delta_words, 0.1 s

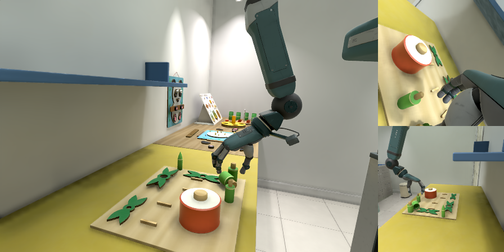R 134 235 569, -10 97 21, -99 -8 -11, 57, tips 15 10 124, 21 83 126, 4 83 126. Camera 324, 1 19 98, 100 -4 0

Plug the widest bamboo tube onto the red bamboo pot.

R right 3 down 3 away 16 tipaway 5 ccw 3 open 1t500500500i500500500m500500500
